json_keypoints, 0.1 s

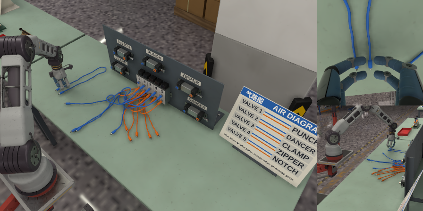R 715 452 41, -10 1 -100, -14 -99 0, 15, tips 18 -15 131, 18 16 130, -18 16 131, -18 -15 131. Base. Camera 278 -740 1089, 50 45 -74, 65 -76 -2
{"arm": {"points": [726.4, 450.4, 160.1, 717.5, 469.2, 40.6, 712.5, 434.7, 40.7], "thumb": [18.3, -15.3, 130.5], "index": [18.4, 15.6, 130.5], "middle": [-18.4, 15.5, 130.9], "ring": [-18.4, -15.5, 130.6]}, "base": [0.0, 0.0, 0.000]}

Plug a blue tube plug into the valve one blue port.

{"arm": {"points": [726.1, 450.2, 128.1, 717.5, 469.2, 8.7, 712.5, 434.7, 8.6], "thumb": [18.3, -15.9, 131.0], "index": [18.4, 15.5, 130.7], "middle": [-18.4, 16.1, 130.6], "ring": [-18.4, -15.2, 130.5]}}
